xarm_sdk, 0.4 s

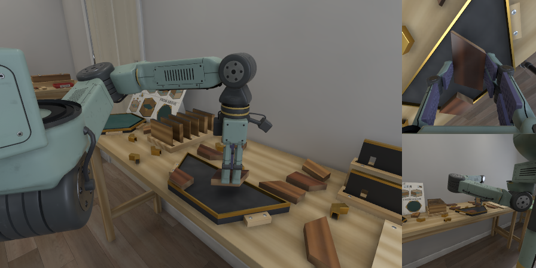R 594 -70 85, 1 1 -100, -82 -58 -1, 49. Camera 175 -309 377, 72 58 -38, 63 -78 2
arm.set_servo_cartesian([593.5, -70.0, 85.1, -179.3, 0.0, -54.6])
arm.set_gripper_position(344)

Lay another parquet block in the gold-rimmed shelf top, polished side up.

arm.set_servo_cartesian([536.4, -79.6, 77.9, -180.2, 0.0, -91.5])
arm.set_gripper_position(310)
